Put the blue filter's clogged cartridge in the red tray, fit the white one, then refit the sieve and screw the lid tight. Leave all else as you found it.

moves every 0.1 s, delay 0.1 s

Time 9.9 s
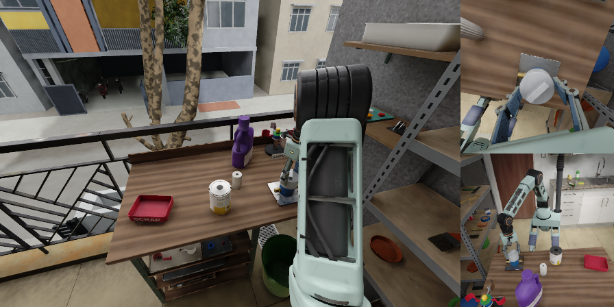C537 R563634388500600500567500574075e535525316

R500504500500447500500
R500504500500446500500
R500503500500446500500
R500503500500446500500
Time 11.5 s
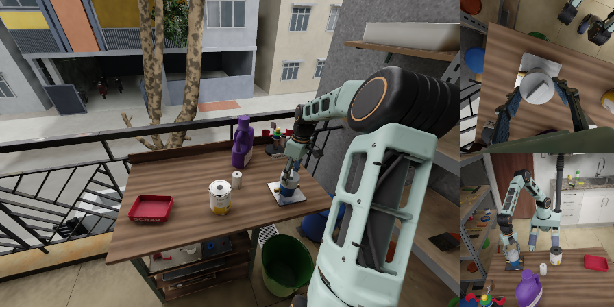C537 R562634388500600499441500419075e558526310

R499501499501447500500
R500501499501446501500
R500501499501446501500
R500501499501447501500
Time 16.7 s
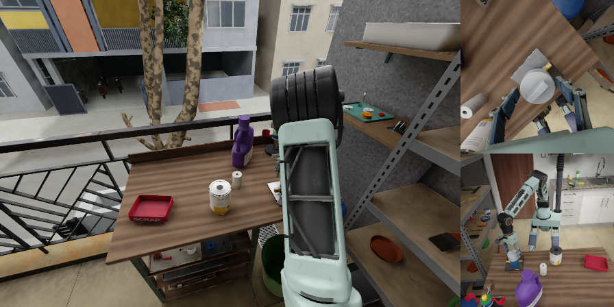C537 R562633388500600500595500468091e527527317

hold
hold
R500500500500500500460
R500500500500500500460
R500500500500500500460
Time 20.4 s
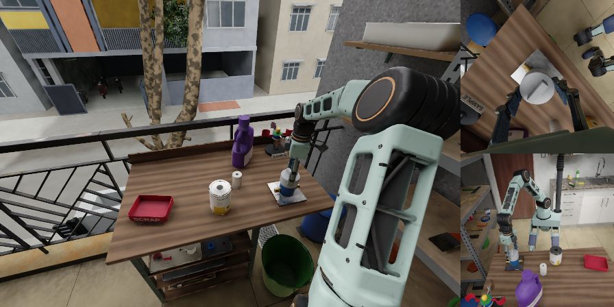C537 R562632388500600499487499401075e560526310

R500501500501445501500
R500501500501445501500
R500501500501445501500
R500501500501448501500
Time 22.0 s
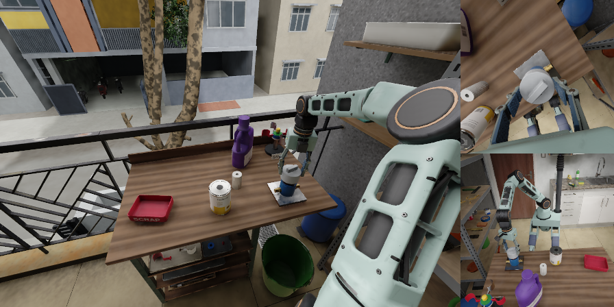C537 R562624388500600500599500487075e572530306

R472485492500514500500
R468496490499516500500
R467506490499517501500
R469512492500518501500
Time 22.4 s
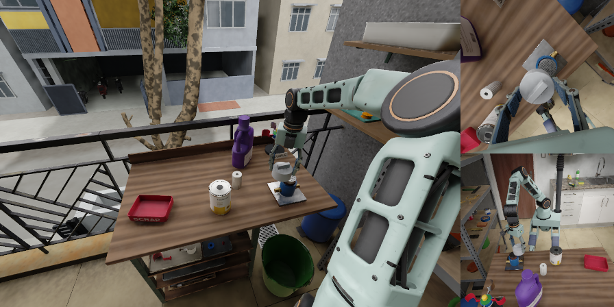C537 R550620384500600500594500465075e565524303

R473516492500518500500
R475520493500517500500
R478526494500517500500
R481531495500517500500
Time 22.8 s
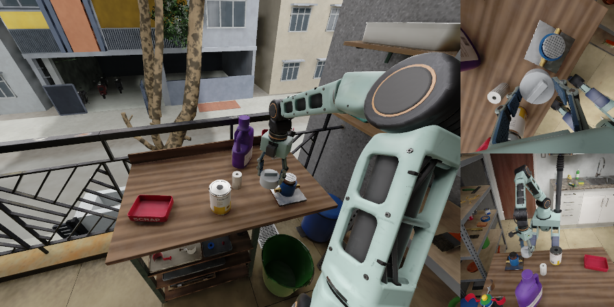C537 R538628381500600500581500441075e559522304

R486538496500516500500
R490543496500513500500e501513518
R495537498500507500500e503513516
R498526499
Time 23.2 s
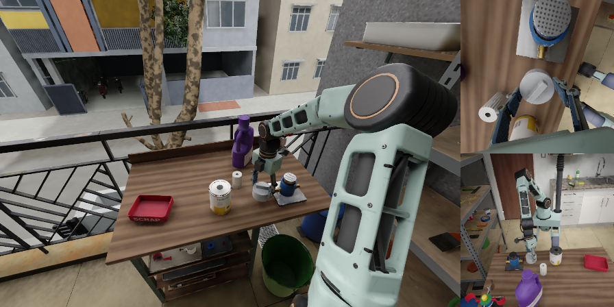C537 R532645379500600499566499425075e557526310

R499516499
R500509500
R500504500
hold
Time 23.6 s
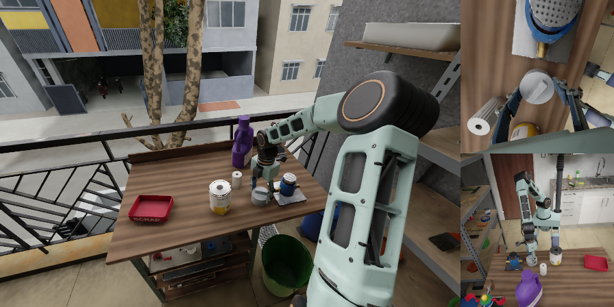C537 R532651379501600500565499424075e557529314

hold
R500504500500500501517
hold
hold
hold
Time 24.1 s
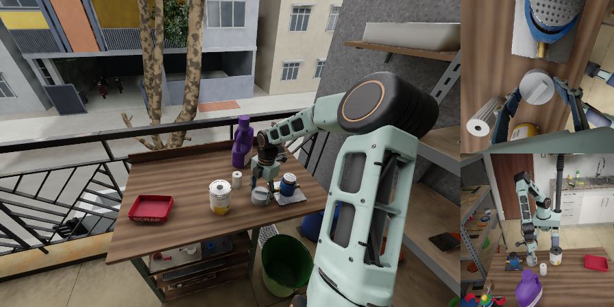C537 R532652379500600499565499424083e557529314

hold
hold
R500494500
R500484500
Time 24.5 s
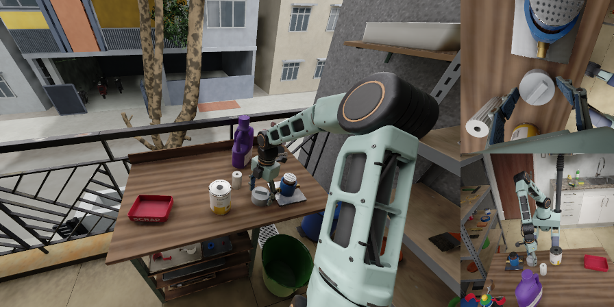C537 R532652379500600499565500424092e557529314

R502473501500496500500
R504462502501490500500
R511461503500487500481
R522469506500485500500
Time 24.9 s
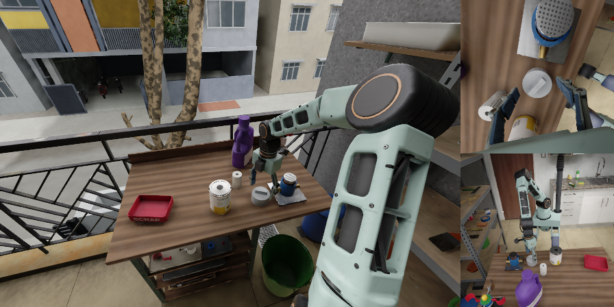C537 R533640379500600500571500429092e557525309

R530479509500484500500
R534486510500484500500
R538491511500484500500
R542495513500485500500
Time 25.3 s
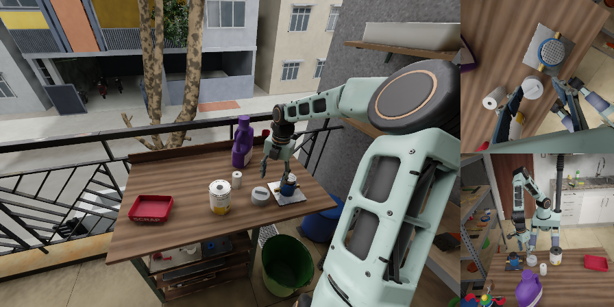C537 R544630383500600500585500448073e563524305

R538498511500488500500
R530500509500493500500
R519501506500497499500
R509501502500499499500
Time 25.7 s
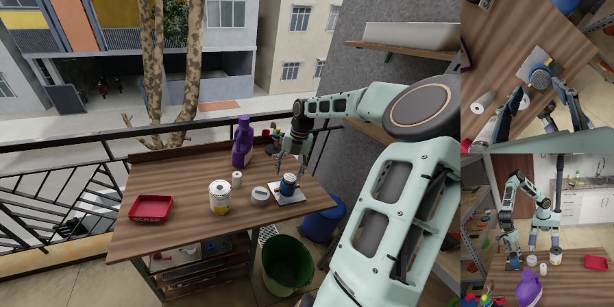C537 R560628388499600500593501464073e570529306

R501500500
hold
hold
R500506500
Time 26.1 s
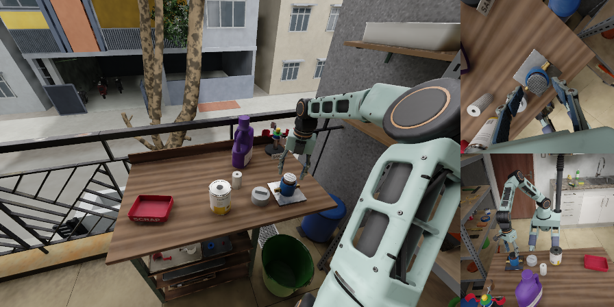C537 R562628388500600500594500465073e571530306

R500512500
R499512500
R500507499
R500503499
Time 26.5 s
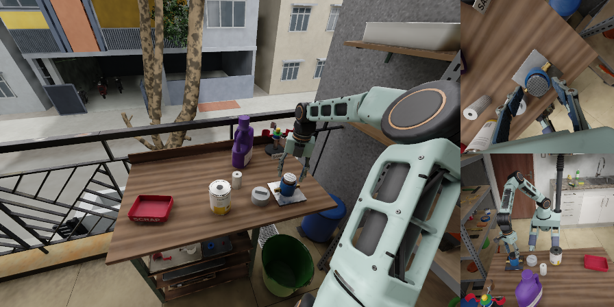C537 R562632388500600500594500465073e572531307

hold
hold
R500500501500500500474
hold
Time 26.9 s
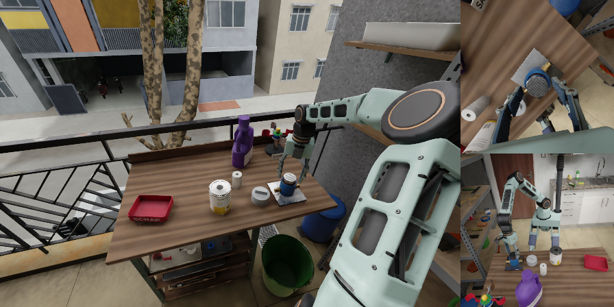C537 R562633388500600500594500465073e572531308

R500500500
hold
hold
hold
